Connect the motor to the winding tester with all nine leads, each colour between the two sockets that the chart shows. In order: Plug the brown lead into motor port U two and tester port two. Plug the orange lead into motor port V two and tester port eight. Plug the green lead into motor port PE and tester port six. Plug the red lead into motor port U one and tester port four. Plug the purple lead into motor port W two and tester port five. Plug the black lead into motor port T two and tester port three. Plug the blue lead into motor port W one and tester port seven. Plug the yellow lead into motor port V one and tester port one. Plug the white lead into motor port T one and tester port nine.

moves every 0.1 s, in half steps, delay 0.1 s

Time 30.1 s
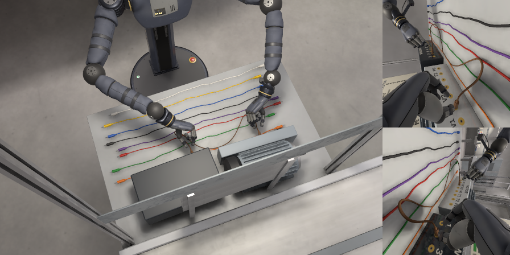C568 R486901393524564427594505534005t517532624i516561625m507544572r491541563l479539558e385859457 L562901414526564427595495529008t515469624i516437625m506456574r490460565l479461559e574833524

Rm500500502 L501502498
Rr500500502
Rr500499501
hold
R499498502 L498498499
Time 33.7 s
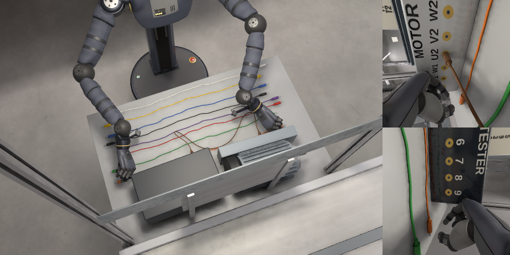C568 R410909357449564442569490428008t515530624i516563625m507544574r491540566l479539559e370870465 L587909419576564514474510596009t515470624i515437625m506456574r490460566l479461560e558845508

R500500500 L500500500
hold
R501500498 L500502500
R503500499 L501502498
hold
R500500500
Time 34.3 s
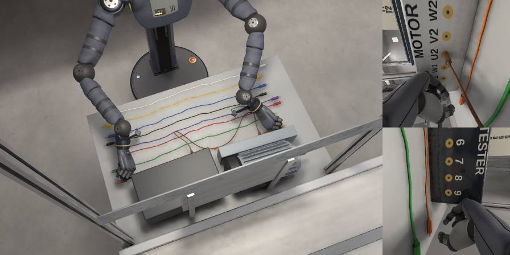C568 R411909357450564442569490428008t515530624i516563625m507544574r491540566l479539559e370870465 L587909419576564513474510596009t515470624i515437625m506456574r490460566l479461560e558845508

hold
hold
R497518501500504500500 L501518503500504500500
R497534501 L501534503500506500500
R500540500500504500500 L502540501
R501532498 L503532499
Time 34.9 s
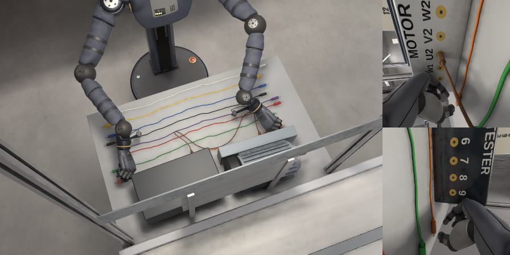C568 R410913357449564443568490427008t515530624i516563625m507544574r491540566l479539559e371872465 L587913419576564512477510597009t515470624i515437625m506456574r490460566l479461560e558847508

R500528500 L500526500e491514495
R499518502 L499518502e493506496
R499510502 L499510502
Rt502499501
hold
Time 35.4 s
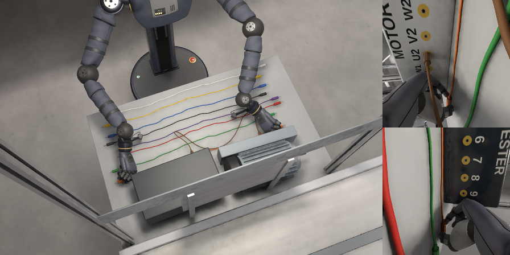C568 R410918357448564443567489427007t513532624i516563625m507544574r491540566l479539559e373875465 L587918419576564511477510597008t513469624i515437625m506456574r490460566l479461560e556850507

Rt503498501 Lt503501501
Rt503503501i500498501 Lt504501501
Rt503504500i500497500
Rt502505500i500496500 Lt505502501
Rt502506500i500494500
R501506498500498500500t503503499i500498499 Lt506502501
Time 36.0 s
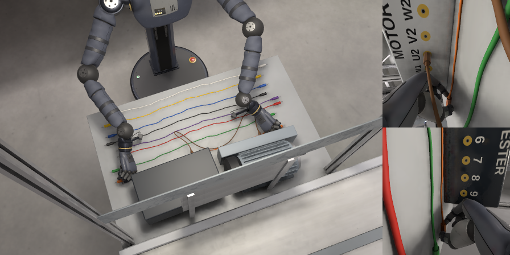C568 R410919357448564443567489426004t512533624i516561625m507544574r491540566l479539559e373875465 L587918419576564511477510597007t513469624i515437625m506456574r490460566l479461560e556851507

R498504499500488500500t504506498i501494498m500500499r499501499l500500499 L502508501t506502501
R497502501500478500500t504509497i501492497m500500497r500500497l501500497
R495502503500472500500r500500497 Lt507502500
R497502501500472500500m500500497r500500497
Rm500500497r500500497l500500498
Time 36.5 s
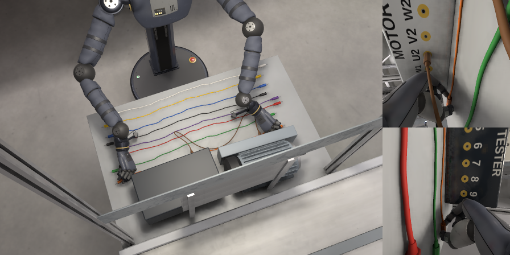C568 R410919357456564437576489436002t513535624i516559625m507544571r490540563l479540557e368873467 L587918419576563511477510597008t513469624i515437625m506456574r490460566l479461560e556850507

R499502497501494498500m500500497r500500497l500500498 Lt508503501
R501502498t503507498i501494498m500500497r500500497l500501498
Rt503508498i501493498m500500497r500500497l500501498
Rm500500497l500501498
Rt502505499i501495499r500501499 Lt508503501
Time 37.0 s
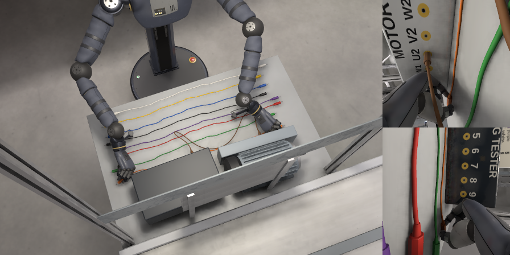C568 R410919357461564433581489442002t513535624i516559625m507544567r490540559l479540554e366872467 L587918419576563511477510597008t514469624i515437625m506456574r490460566l479461560e556850507

Rt501502500i500498500m500500501r500500501l500500501
R503500499502502501500t500499500i500501500m500500502
R504500499501512503500t500498500i500502500 Lt509503501
R509502499499522502500t500498500
R509504499500528500500
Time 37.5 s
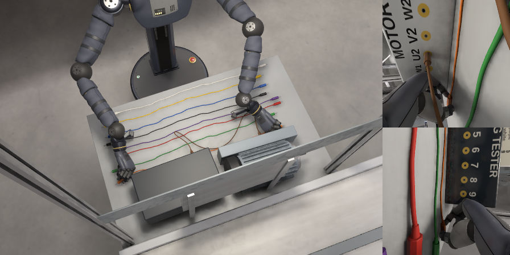C568 R410918357458564435579490439004t512534624i516561626m507544567r491540559l478541554e367872467 L587918419577563511477510597008t514470624i515437625m506456574r490460566l479461560e556850507

R505504497500526500500 Lt509503501
R504504499500516500500t501499500
R503504499t502499500 Lt509503501
R501504498500502500500i499499500
Rt503498500i500499499
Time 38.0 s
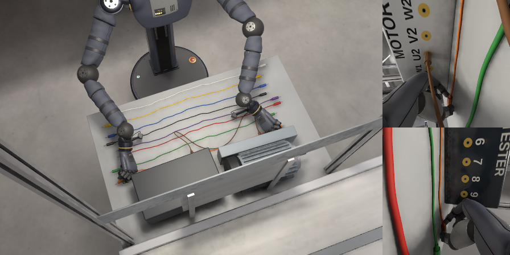C568 R411919358448564443567489427005t511533624i516562626m507544567r491540559l478541554e373875466 L587918419577563511477510597008t515470624i515437625m506456574r490460566l479461560e556850507

hold
hold
hold
Rt504502501i500498501m499499507r500500507l501498506 Lt503496500i500504500
Lt501495500
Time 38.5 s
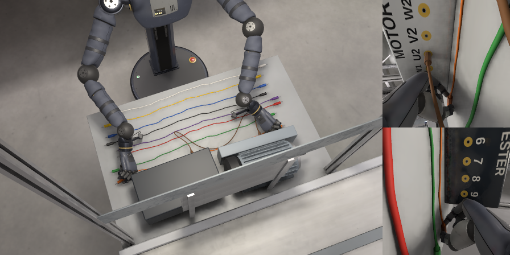C568 R411919358448564443567489426005t511533623i516561625m507544567r491540559l478541554e373876466 L587918419577563511477510597008t515469624i515437625m506456574r490460566l479461560e556850507

Rt503503501i500497501 Lt501495500i501504500
Rt503505501i500494500 Lt502494500i501505500
Rt504503499i501496498 Lt502494500i500501500
Rt504507498i501492497m500500498r499501498l500501498 Lt503496499i500503499m500500499l500500499
Rt504509496i501491496m500500497r500500497l500500497 Lt504492497i501508497m500500497r500500497l500500498
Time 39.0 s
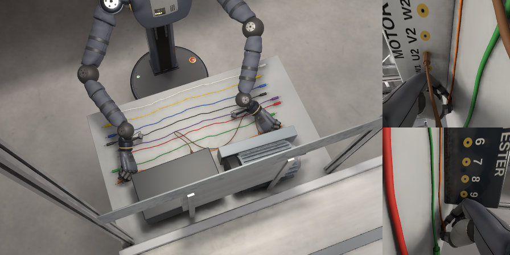C568 R411919358448564443567489426002t512534625i516559626m506543574r491540566l479539560e373875466 L587918419576564511477510597002t512465625i516440626m506456574r490460566l479461560e556851507

Rt504510497l501500497 Li501509497l501500497
R501502498i501492498m500500497r500500497l501500497 L501502498t504490497i501509497m500500497r500500497
R501494498m500500497r500500497 L500494500t504491498m500500497r500500497l501499497
R501482498 L500482500m500500497r500500497
R502466501t503507498i501495498m500500497r500500497l500500498 L500468500t503494498i501506498m500500497r500500497l500500498
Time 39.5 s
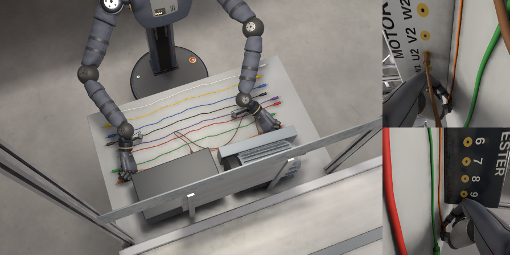C568 R411918358448564444567489426001t513535624i516558626m506544570r490540562l480539556e373875466 L587918419576564511477510597001t513464624i516441625m506456571r490460562l479461556e556850507

R499464502t501505499i500496499m500500497 L500464500t502495499i501504499m500500497l500500498
R497478501r499501499l500501499 L499478502r499499499l500499499
Ri501496499r499502500l500501500 L500494500
Lt501495499
hold
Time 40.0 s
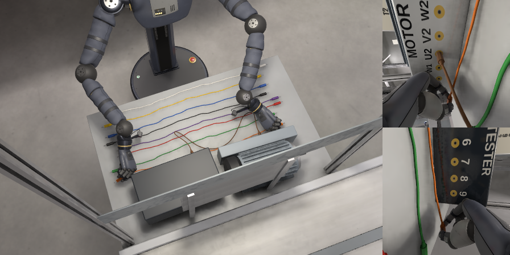C568 R411913358448564443567489426002t514534624i516558626m506544567r490541560l479540554e371873465 L587912419576564511477510597002t514465625i516441625m506456567r490459559l479459554e558847508

Rm500500501l500500501
Lm500500501r500500501l500501501
R499490510500496500500 L498488508500506500500
R495480522501490503500 L490474518503514499500
R490472531503482505500 L488464525503524499500
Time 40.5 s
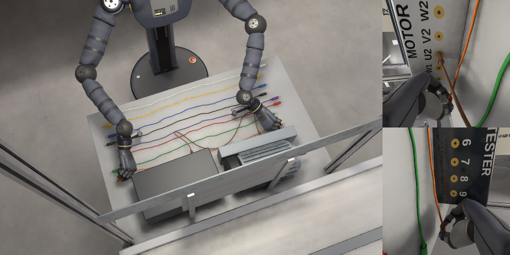C568 R411912358449564443568489427002t514534624i516558626m506544568r490542560l478540555e370873466 L587912419576564510479510597002t514465625i516441625m506456568r490459560l478460555e559846509

R490470532503474505500t499506498i500495498e445468516 L485464527504532499500e548454547
R492470531503470505500 L486466525507538498500t500494498i500506498e545452550
R493472527503468505500t500507498i501493498m500500499l500500499 L485468520507538498500t500493498m500500499r500499499l501499499e543466551
R496472526503468505500i501492498r500500499 L481470513507538498500t500492498i501508498m500500498r500499498e541488551
R499470523503468505500t501508498i502491498m500501497r500501498l500501498 L479468506507538498500t501491497l500499498
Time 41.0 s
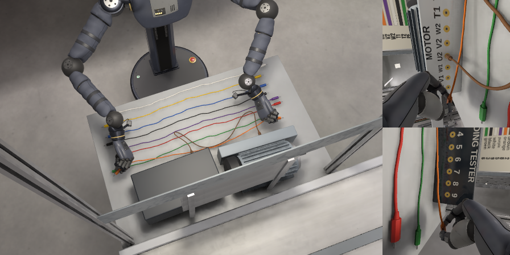C568 R409905366460563433583494444001t513535624i516559625m506544568r490542560l478540555e357865470 L583903424578562490508506600001t513465625i516441625m506456568r490459560l478460555e571835521

R507470519505468506500t501509497i502491497r500501497l501501498 L477472499507540498500t501492498m500500498r500499498
R514472515505468506500t501511497i502490496m500500497 L474478490506540500500i501509497m500500498r500499498l500499498
R523476507505468506500m500500498l500501498 L471484485506538500500t501495499i501506498m500500499r500500499l500500499
R529482503505468506500r500501499 L472488483507538498500i501505498m500500501r500500501l501500501
R533486502505466506500i501491497m500501499 L471492485507538498500t501494498i501505498e492468498
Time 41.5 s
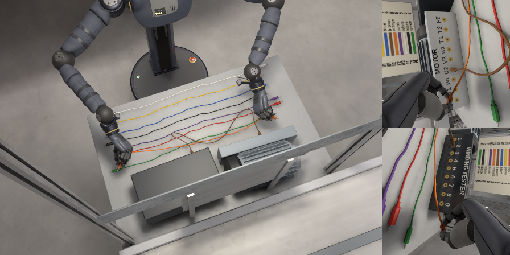C568 R413897370477563426596501471001t512535624i517557625m506544564r490543557l478542552e351856472 L576896422571562467542499591001t513465625i516442625m506456565r490458557l478459552e576831528

R532490504502468507500t502507498i500494498 L469496486507538498500t501492498i501506498r500500501e488466492
R532496506502468507500t502505499i500496499m500500501r500499501l501499501 L466498487506538500500t501491497i501508498m500500499r500500499l500500499e485466489
R533500508505468506500m500499503r500499502l501499502 L466502489506540500500t501495499i500505499m500500499r500500499l500501500
R535502509505468506500r500499503l501499503 L466504489507540498500t502494498i501506498m500500501r500501500
R534506511503466505500m500499503r500499502 L468506490507538498500t502495499i501505499r500500501
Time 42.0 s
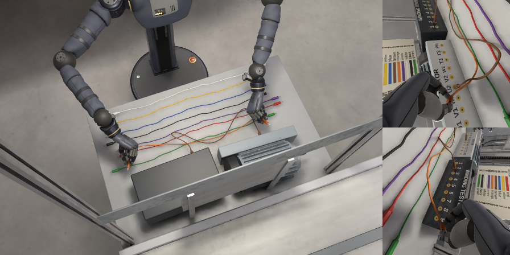C568 R422895371495565424600507500002t512535624i516558626m506545564r490542557l478541552e354853469 L567895418557564448571493570001t512464624i516441626m506456565r490458558l478459553e573823527

R528508511503470505500 L472506489504534499500l500500501
R521512507503476505500 L478506491504528499500r500500501e479490479
R518510504501480504500 L481510494504524499500m500500501
R518514502501478504500 L483516495506526500500i500505498
R521520500503474505500 L482522490506532500500
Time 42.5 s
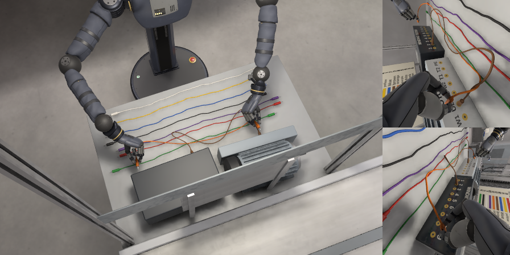C568 R429898373511566426596511525001t512535624i516558626m506544567r490542560l479541554e359856466 L559897415541565436588489546001t512465625i516442626m506456567r490458559l478460554e567818521

R521528498503474505500 L482526484507534498500e492538479
R520530496503482503500 L483532482505526497500t503493498e496548480
R516526495501490503500 L488530486503514499500t503492498i501506498m500500499e495538484
R509512499 Lt503491497i501507498m500500498r500500499l501500499e499522491
L496502499t502495499i501504499
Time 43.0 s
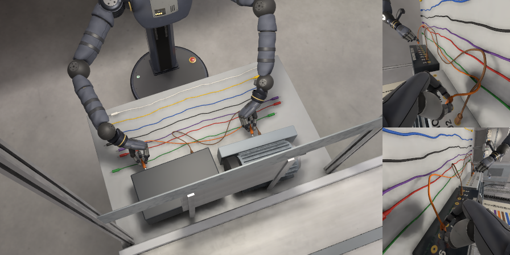C568 R435904372522568430590514542001t512535624i516558626m506544567r490542560l479541554e368860463 L554904411526568432596486523001t513465625i516442625m507456567r490458560l478460554e564826515

Lm500501500
Lr500500501l500500501
Lm500500501
hold
R500500500
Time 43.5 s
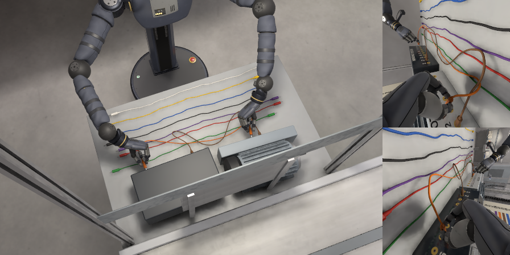C568 R435905372522568430590514542001t512535624i516558626m506544567r490542560l479541554e368861463 L554905411526568431596486523001t513465625i516442625m507456567r490459560l479460554e565827515

hold
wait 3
R503504497500502500500 L502502494502492501500
R505510491500504500500 L502506488506480502500
R506514489500504500500 L501508484508476502500e480496483
R504512489500504500500 L503510484506476502500e482500484
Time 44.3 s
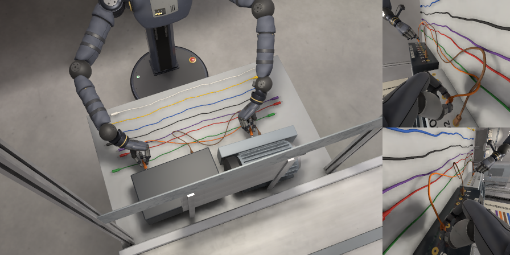C568 R436906372521568430590514541001t512535624i516558626m506544567r490542560l479541554e369861462 L554905410530569434595486529001t513465625i516442625m507456567r490459560l478460554e563826513

R505506491500504500500 L502506488504484501500e487502488
R504500493 L502500492
R502498494 L502498494
R502498494 L501500496t503494498i500504499m500500501
L501500496
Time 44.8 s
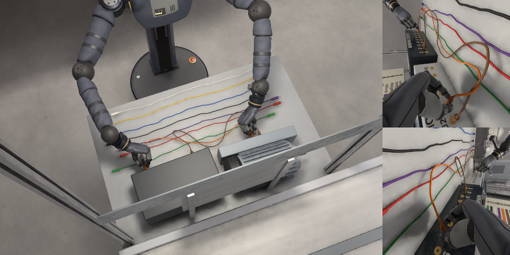C568 R437907369520568430591514539001t513535624i516558626m506544567r490542560l479541554e372862461 L555907407537572441591486539001t513465625i516442625m507456567r490459560l478460554e560827511

R501500498
hold
hold
Rt501508498i501493498 Lt502492498i501508498m500500499
R501500498t501509497i501492497m500501498r500501499l500500499 L501500498t502491497i501508497m500500498r500499498l500499499e505508504
